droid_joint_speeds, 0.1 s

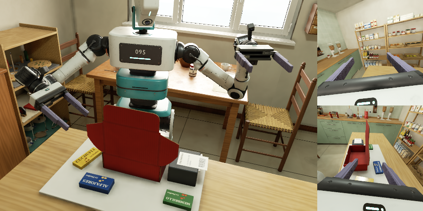R joints 36 43 -11 98 -83 80 -40, 531 -180 219, 30 83 -48, 93 -37 -5, 94. L joints 7 55 50 133 -125 75 15, 453 492 454, 99 16 -7, 15 -99 -3, 128. Torso joints 399. Base. Camera 1290 176 733, -87 -6 -49, -9 99 5

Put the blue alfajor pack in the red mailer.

[0.83, -0.28, -0.68, -1.10, -0.40, 0.39, -0.57, 0.30, 0.00, 0.00, 0.00, 0.00, 0.00, 0.01, 0.00, 0.00, -0.001, 0.000, 0.000, 0.00]
